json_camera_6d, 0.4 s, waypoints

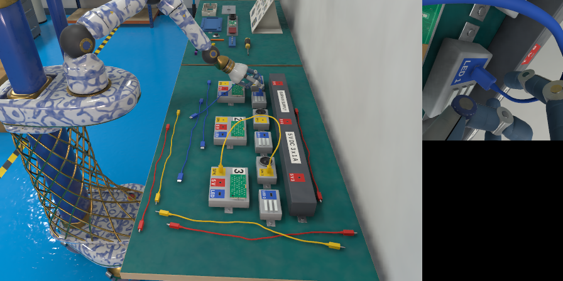R 204 -231 1474, 82 46 34, 57 -63 -52, 33, tips 0 29 103, 20 11 146, -19 12 147. Base. Camera 780, -2 -80 -61
{"arm": {"position": [0.204, -0.231, 1.474], "rotation": [0.029, -0.620, 0.784, 0.573, -0.633, -0.521], "gripper": 0.033, "thumb": [0.000, 0.029, 0.103], "index": [0.020, 0.011, 0.146], "middle": [-0.019, 0.012, 0.147]}, "base": [0.000, 0.000, 0.000]}

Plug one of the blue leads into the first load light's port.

{"arm": {"position": [0.204, -0.231, 1.475], "rotation": [0.029, -0.620, 0.784, 0.573, -0.633, -0.521], "gripper": 0.010, "thumb": [0.000, 0.029, 0.102], "index": [0.004, 0.002, 0.143], "middle": [-0.003, 0.002, 0.142]}, "base": [0.000, 0.000, 0.000]}
